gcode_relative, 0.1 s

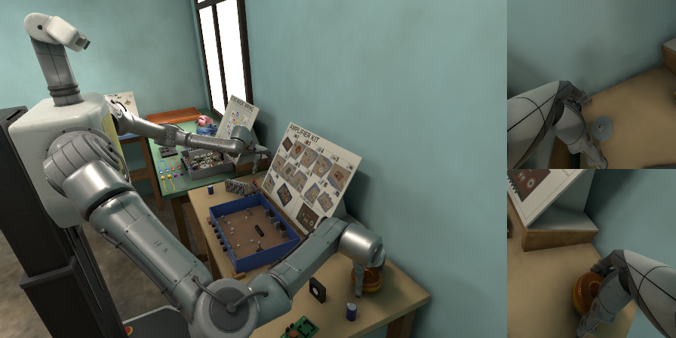R 683 -390 19, 0 0 -100, 87 49 0, 103, tips 9 -8 134, 25 110 135, 7 110 136, -12 111 131. L 708 344 42, 0 0 -100, -97 -26 0, 104, tips 9 10 133, 25 -112 135, 6 -113 135, -11 -113 131. Base. Camera 214 -849 684, 31 84 -44, 92 -38 -8

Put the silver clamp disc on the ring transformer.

T1 G91 G1 X0.0 Y0.0 Z0.0 A0.0 B0.0 C0.0 S102.2
T1 M100 (thumb) -0.2 1.0 -0.2
T1 M100 (index) 0.0 -1.1 -0.2
T1 M100 (middle) 0.0 -1.0 0.0
